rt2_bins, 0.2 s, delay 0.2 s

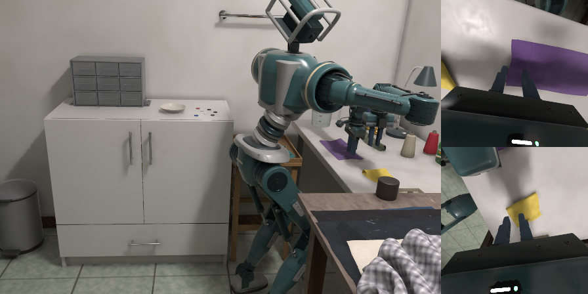R 304 -221 891, 0 -1 -100, 95 -30 0, 19. L 327 -72 800, 1 5 -100, 28 96 5, 31. Base. Camera -842 -1400 1416, 36 87 -35, 93 -37 4

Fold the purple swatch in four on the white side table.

0 128 128 128 128 128 128 212 128 128 123 128 128 128 184 128 128 128
